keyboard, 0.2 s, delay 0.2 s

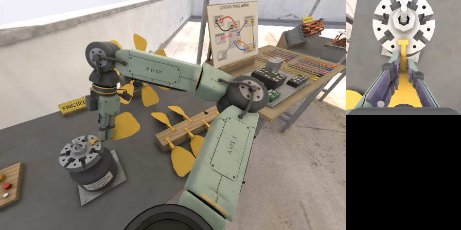R -231 366 301, -24 94 -25, -71 0 70, 13. Base. Camera 558, 0 69 73, 100 0 0

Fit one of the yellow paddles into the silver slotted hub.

> s1 q1 x6
